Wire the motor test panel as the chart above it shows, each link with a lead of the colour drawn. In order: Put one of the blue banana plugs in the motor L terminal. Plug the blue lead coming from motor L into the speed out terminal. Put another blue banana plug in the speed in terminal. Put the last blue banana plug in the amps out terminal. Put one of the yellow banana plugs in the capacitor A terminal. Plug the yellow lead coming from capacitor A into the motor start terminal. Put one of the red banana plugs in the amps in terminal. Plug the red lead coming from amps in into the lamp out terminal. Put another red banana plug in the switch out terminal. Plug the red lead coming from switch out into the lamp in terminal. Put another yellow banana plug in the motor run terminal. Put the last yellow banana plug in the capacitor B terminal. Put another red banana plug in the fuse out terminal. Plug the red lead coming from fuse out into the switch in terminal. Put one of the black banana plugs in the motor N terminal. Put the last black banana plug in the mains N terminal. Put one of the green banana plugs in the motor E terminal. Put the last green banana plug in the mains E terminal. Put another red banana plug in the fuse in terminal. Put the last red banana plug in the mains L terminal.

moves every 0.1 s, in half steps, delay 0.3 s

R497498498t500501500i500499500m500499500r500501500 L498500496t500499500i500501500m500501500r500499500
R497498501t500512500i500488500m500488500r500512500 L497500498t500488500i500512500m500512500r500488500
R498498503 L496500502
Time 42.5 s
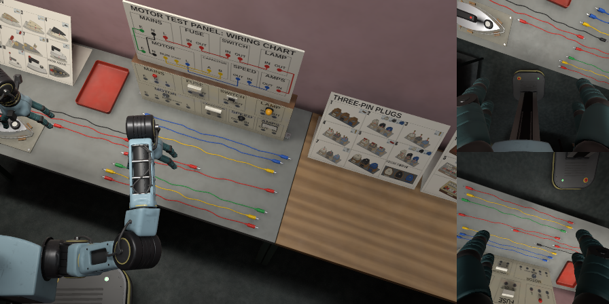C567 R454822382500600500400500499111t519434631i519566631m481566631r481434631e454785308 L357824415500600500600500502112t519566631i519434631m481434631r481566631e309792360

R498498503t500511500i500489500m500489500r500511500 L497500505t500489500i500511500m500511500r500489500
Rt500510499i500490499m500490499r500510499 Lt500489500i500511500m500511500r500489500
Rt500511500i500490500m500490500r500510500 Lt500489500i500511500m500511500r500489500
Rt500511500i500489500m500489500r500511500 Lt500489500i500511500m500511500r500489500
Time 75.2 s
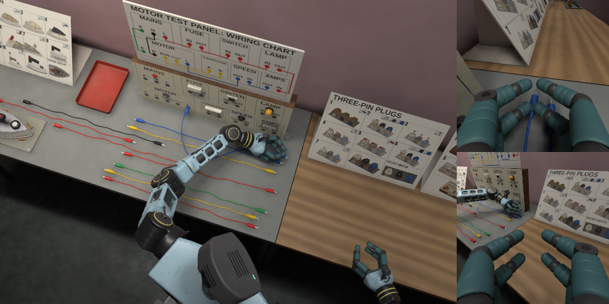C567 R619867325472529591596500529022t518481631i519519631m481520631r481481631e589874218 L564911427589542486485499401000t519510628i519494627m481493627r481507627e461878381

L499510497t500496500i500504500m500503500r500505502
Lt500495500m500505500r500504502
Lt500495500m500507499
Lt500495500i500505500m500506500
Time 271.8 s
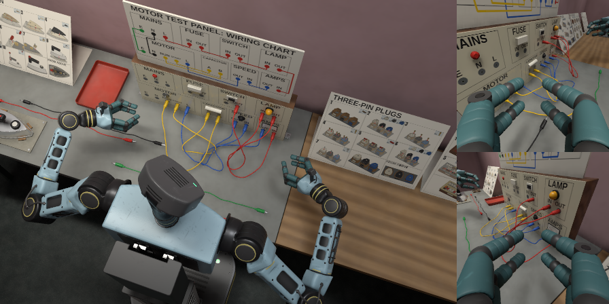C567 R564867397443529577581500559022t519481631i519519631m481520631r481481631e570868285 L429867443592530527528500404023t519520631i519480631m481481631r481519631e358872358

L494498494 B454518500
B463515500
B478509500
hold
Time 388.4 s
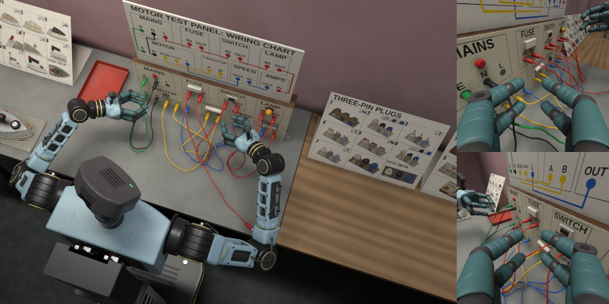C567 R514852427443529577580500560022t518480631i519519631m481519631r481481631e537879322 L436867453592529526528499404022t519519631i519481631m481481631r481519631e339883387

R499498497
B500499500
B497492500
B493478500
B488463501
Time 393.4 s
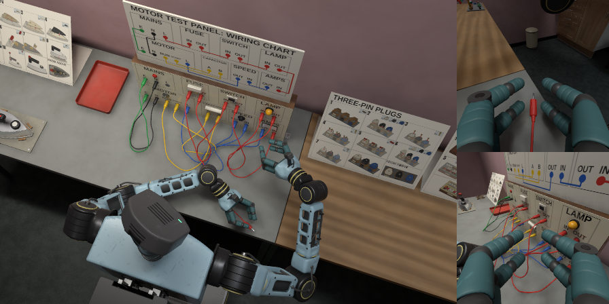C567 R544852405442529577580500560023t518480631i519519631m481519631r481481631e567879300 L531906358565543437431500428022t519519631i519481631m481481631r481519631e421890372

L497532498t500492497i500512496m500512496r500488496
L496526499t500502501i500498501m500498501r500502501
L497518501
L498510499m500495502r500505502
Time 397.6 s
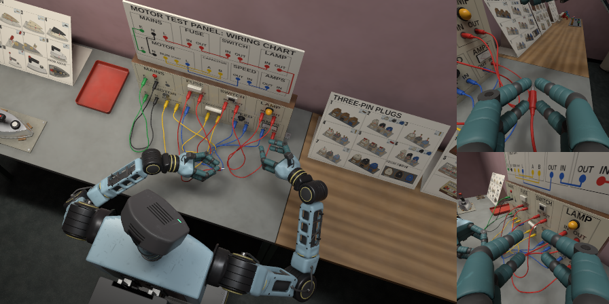C567 R544852405442529577580500560023t518480631i519519631m481519631r481481631e567879300 L498880401593536510511500401003t519510631i519491631m481488632r481512632e386891366

L410472596502438497500
L409476598502438497500
L411478599502438497500m500516493r500485493
L411482599504438498500
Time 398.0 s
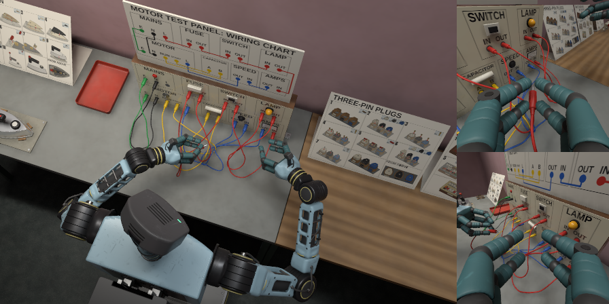C567 R544852405442529577580500560023t518480631i519519631m481519631r481481631e567879300 L483874419584534542545499411003t519510631i519491631m481488632r481512632e381892359

L412484600504438498500
L414490601504438498500m500517493r500484493
L417494604504438498500
L431502601504444498500m500518492e561508516
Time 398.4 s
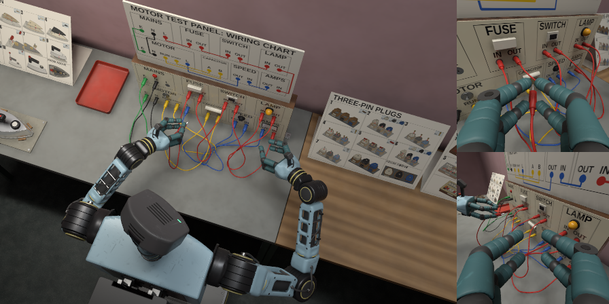C567 R544852405443529577580500560023t518480631i519519631m481519631r481481631e567879300 L468870436565531569573499431003t519510631i519491631m481488632r481512632e384895355

L446510593503452499500r500483493
L466514573503468499500
L483516551m500518491r500483492
L494512527m500519491r500482492
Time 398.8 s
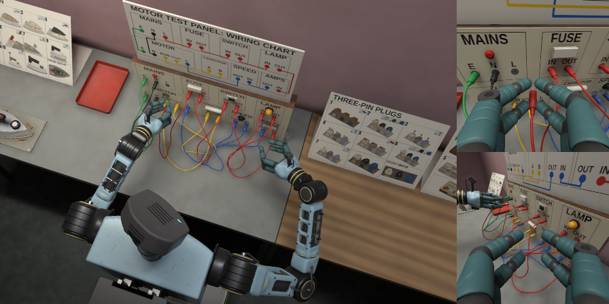C567 R544852405443529577580500560023t518480631i519519631m481519631r481481631e567879300 L454869455539529587591499459003t519510631i519491631m481488632r481512632e393897356

hold
Lm500519491r500481491
hold
Lm500520491
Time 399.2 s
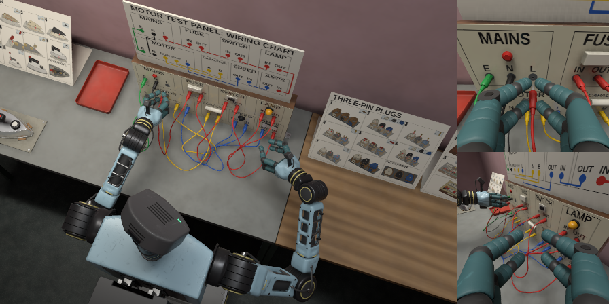C567 R544852405443529577580500560023t518480631i519519631m481519631r481481631e567879300 L451872463530528591595499469003t519510631i519491631m481489632r481512632e398897359

Lm500520490
L498500499r500480490
L498502499m500521490
hold
Lr500479490
Lm500521489
Lm500522489r500479489
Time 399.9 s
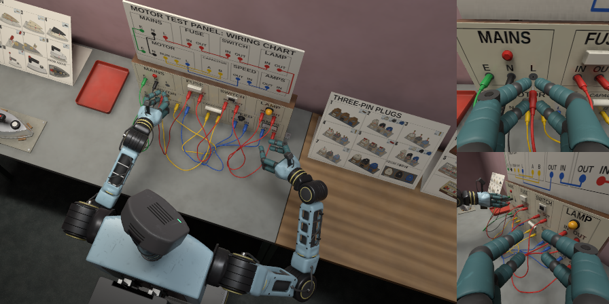C567 R544852405443529577580500560023t518480631i519519631m481519631r481481631e567879300 L451872464530528591595499469003t519510631i519491631m481489632r481512632e399897359

Lr500478489
hold
L501498503
L502496511499500502500m500523488r500478488
L507494519r500477488
L508496524
L507496522m500524488
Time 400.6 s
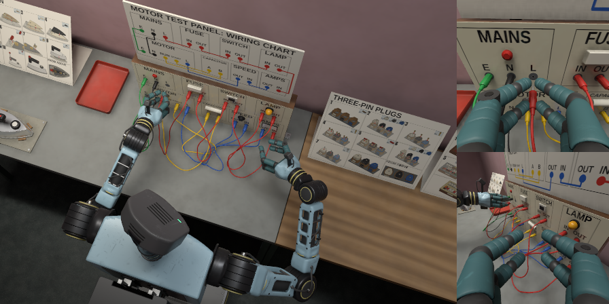C567 R544852405443529577580500560023t518480631i519519631m481519631r481481631e567879300 L451872464530528591595499469003t519510631i519491631m481489632r481511632e399897359

L505498518
L504496512m500524487r500476487
L502494511
L502492508m500525487
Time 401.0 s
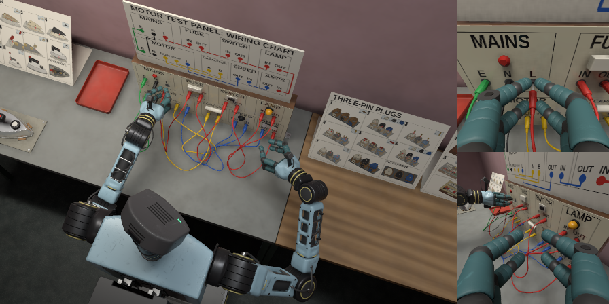C567 R544852405443529577580500560023t518480631i519519631m481519631r481481631e567879300 L453872468529529591595500469003t519510631i519491631m481489632r481511632e401896363

L500494507
L500496507r500475487
Lm500525486
Lm500526486
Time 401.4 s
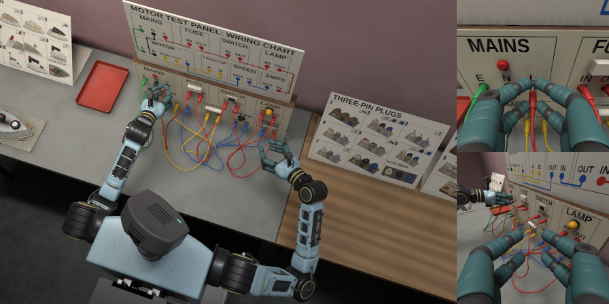C567 R544852405443529577580500560023t518480631i519519631m481519631r481481631e567879300 L453871470529529591595500469003t519510631i519491631m481489632r481511632e402895365

Lr500475486
Lr500474486
hold
L501498506
L502496508m500527485
L504496512r500473485
L504498512
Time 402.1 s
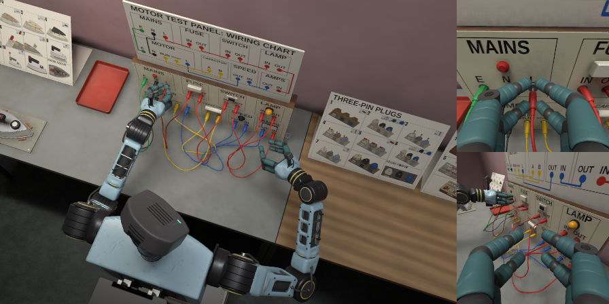C567 R544852405443529577580500560023t518480631i519519631m481519631r481481631e567879301 L453871470529530591595500469003t519510631i519491631m481489632r481511631e402895365

L502500511
L503502514m500528485
L505502518
L506502520m500528484r500472485
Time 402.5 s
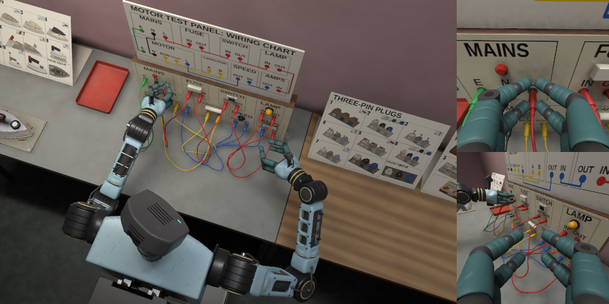C567 R544852405443529577580500560023t518480631i519519631m481519631r481481631e567879301 L454870472529530591595500469003t519510631i519491631m481489631r481511631e403894367

L505502522
Lm500529484r500472484
hold
Lm500529484
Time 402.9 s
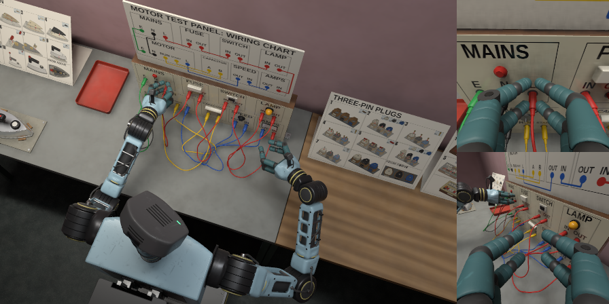C567 R544852405443529577580500560023t518480631i519519631m481519631r481481631e567879301 L454870473529530591595500469003t519510631i519491631m481489631r481511631e404894368

Lr500471484
hold
L502502508m500530483
L499500502502500501500e492500502
L497500498t500512500i500488500m500518488r500483488
Lt500516500i500483500m500512490r500489490
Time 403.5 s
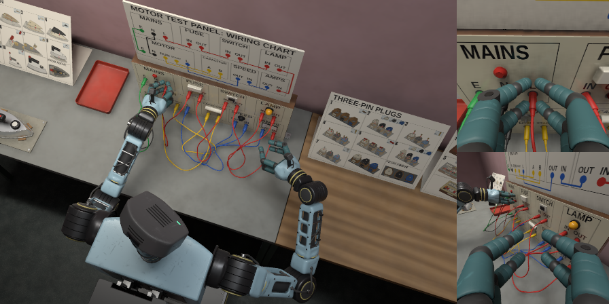C567 R544851404443529577580500560023t518480631i519519631m481519631r481481631e567879301 L454870473529530591595500469003t519510631i519491631m481489631r481511631e404893368

Lm500509490r500491490
Lm500507492r500493492
Lm500504495r500496495
Lm500502497r500498497
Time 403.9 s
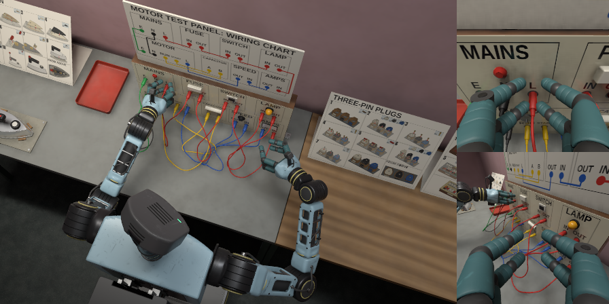C567 R545852405443529577580500560023t518480631i519519631m481519631r481481631e568879301 L454870473529530591595501469025t519521631i519480631m481489629r481512629e403894368

L497496493m500500499r500500499
Lm500498500r500502500
Lm500495502r500505502
L496500495m500493503r500507503
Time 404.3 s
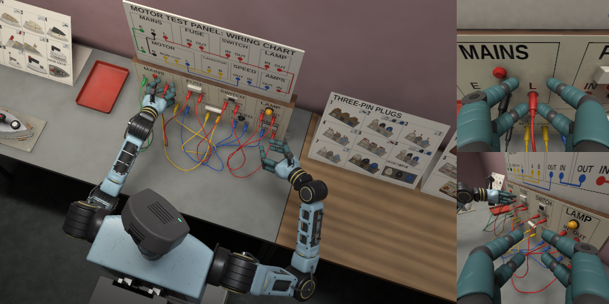C567 R544852405443529577580500560023t518480631i519519631m481519631r481481631e568879300 L454870474529530591595501469036t519526631i519474631m481487626r481513626e403894368

L493496486m500490504r500510504
L488488471m500491504r500509504
L481474449500512500500
L475464426500530500500m500496501
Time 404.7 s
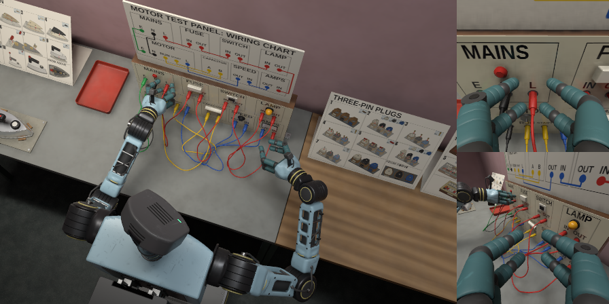C567 R544852405442529577580500560023t518480631i519519631m481519631r481481631e567879300 L454870473529530591595501469036t519526631i519474631m481482628r481518628e403894368

L476462412500548500500
L483470410500562500500r500501500
L496484416500570500500t500495500i500505500m500505500r500495500e376464485
L508500422500574500500m500504500
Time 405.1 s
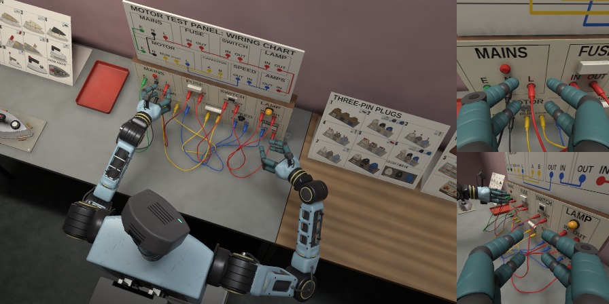C567 R545852405442529576580500560023t518480631i519519631m481519631r481481631e567879300 L451866463538530588592501460036t519526631i519474631m481475631r481525631e397895365

L520514427500574500500t500495500i500505500m500504500
L530524429499574497500t500497499i500504499m500504499r500496499
L542524429499568497500t500489497i500517495m500516495r500484495
L551518430499562497500t500496499i500506499m500505499r500494499
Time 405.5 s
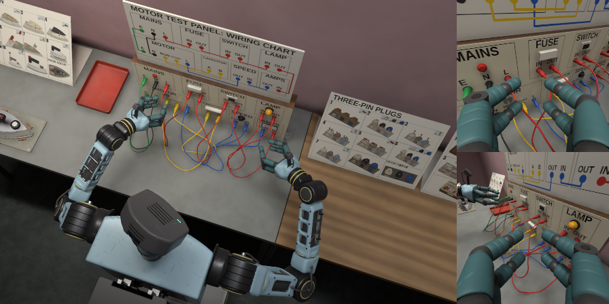C567 R544852405442529577580500560023t518480631i519519631m481519631r481481631e567879300 L451864450565530570573501432030t519522631i519476631m481477631r481523631e377890361

L552506439501546498500t500490497i500515495m500514496r500485495
L544494452500528500500t500505502i500493503m500494503r500507503
L531488468i500493502r500508502
Li500490503m500491503
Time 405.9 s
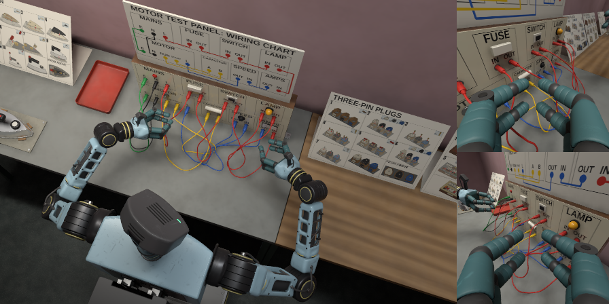C567 R544852405443529577580500560023t518480631i519519631m481519631r481481631e567879300 L460868436589530535537501407011t519514629i519487629m481487629r481512629e369885361

hold
hold
hold
hold
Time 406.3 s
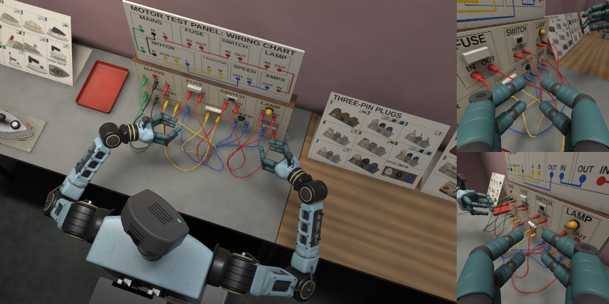C567 R544852405443529577580500560023t518480631i519519631m481519631r481481631e567879300 L465867431591530528529501404020t519518631i519483631m481483631r481517630e370885363

hold
hold
hold
hold
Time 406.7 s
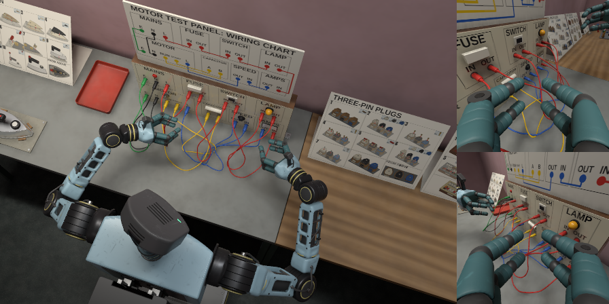C567 R544852405443529577580500560023t518480631i519519631m481519631r481481631e567879300 L465867431591530528529500404023t519519631i519481631m481481631r481519631e370885364

hold
hold
hold
hold
